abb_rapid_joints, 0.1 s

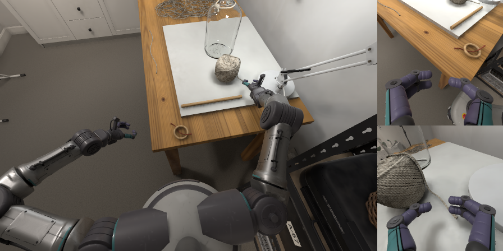R joints 111 30 -5 62 -42 24 126, 538 -410 822, 91 -16 -38, -24 -96 -16, 21, tips 0 -17 84, 8 16 84, -8 16 85. L joints 126 64 45 121 -84 -21 91, 369 144 853, 49 -59 -64, -77 -64 0, 21, tips 0 17 84, 8 -15 85, -8 -15 85. Torso joints 192. Camera 44 -12 1412, 47 -9 -88, -19 -98 0
T_ROB_R: MoveAbsJ [110.8,29.9,-4.9,62.1,-41.7,24.3,125.6], vmax, fine, tool0;
T_ROB_R: g_MoveTo 21.1;
T_ROB_R: Set_thumb [0.0,-16.7,84.3];
T_ROB_R: Set_index [7.6,15.8,84.5];
T_ROB_R: Set_middle [-7.6,15.6,85.0];
T_ROB_L: MoveAbsJ [125.6,63.9,44.7,121.4,-84.1,-21.3,91.0], vmax, fine, tool0;
T_ROB_L: g_MoveTo 20.5;
T_ROB_L: Set_thumb [0.0,16.5,84.1];
T_ROB_L: Set_index [7.6,-15.4,84.9];
T_ROB_L: Set_middle [-7.6,-15.2,84.5];
Set_torso [192.0];

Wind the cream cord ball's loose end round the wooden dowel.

T_ROB_R: MoveAbsJ [110.5,29.9,-4.7,61.7,-41.8,24.2,125.8], vmax, fine, tool0;
T_ROB_R: g_MoveTo 20.7;
T_ROB_R: Set_thumb [0.0,-16.6,84.3];
T_ROB_R: Set_index [7.6,15.4,84.7];
T_ROB_R: Set_middle [-7.6,15.1,85.1];
T_ROB_L: MoveAbsJ [125.5,63.9,44.7,121.4,-84.0,-21.3,90.8], vmax, fine, tool0;
T_ROB_L: g_MoveTo 20.8;
T_ROB_L: Set_thumb [0.0,17.0,84.5];
T_ROB_L: Set_index [7.6,-15.2,84.8];
T_ROB_L: Set_middle [-7.6,-15.3,84.5];
